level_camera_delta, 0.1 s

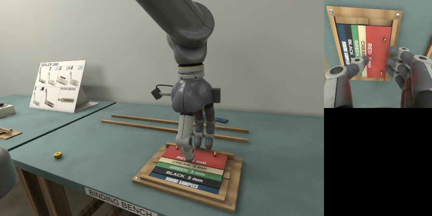R 62 247 424, 1 100 0, 45 -1 90, 46, tips 0 -36 176, 30 33 178, 0 33 178, -30 34 178. Base. Camera 302, -3 31 95, 100 8 0

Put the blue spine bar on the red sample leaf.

R500497500500500500501t500500500i500500500m500500500r500500500
